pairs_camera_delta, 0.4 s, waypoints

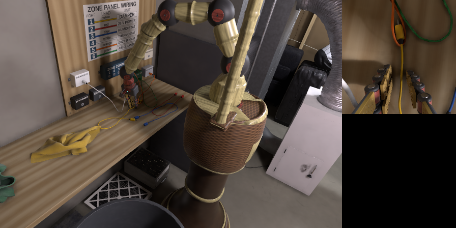R -246 -59 1513, 0 62 78, 90 34 -27, 27. Base. Camera 1738, 12 -81 -58

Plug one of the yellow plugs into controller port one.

position x=+1 y=+1 z=+1 rotation rx=+0.0 ry=+0.1 rz=-0.1 grip=-27
